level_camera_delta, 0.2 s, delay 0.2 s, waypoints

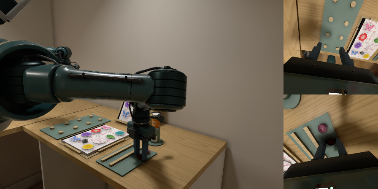R 3 400 716, 0 100 0, 65 0 -76, 34. L -382 248 1038, 1 100 -1, 78 -1 -63, 57. Base. Camera 419, 0 23 97, 100 -2 0

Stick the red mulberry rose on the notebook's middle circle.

R500500500501500499486 L500500500500501500500 B499500500
